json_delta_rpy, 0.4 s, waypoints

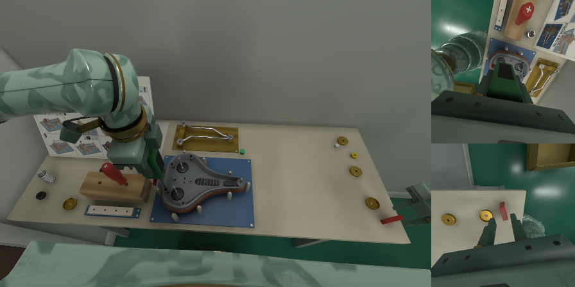R 282 -516 67, 0 0 -100, -97 -23 0, 32. L 310 162 249, 0 1 -100, 100 7 0, 42. Base. Camera 123 4 615, 56 4 -83, 6 -100 0

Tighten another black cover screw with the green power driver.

{"right": {"position": {"x": -0.6, "y": -0.7, "z": 0.4}, "rotation": {"roll": 0.3, "pitch": 0.0, "yaw": -0.4}}, "left": {"position": {"x": 0.9, "y": 1.8, "z": 0.6}, "grip": 0.28}, "base": {"forward": -0.2, "left": 0.3, "turn_left": 0.0}}
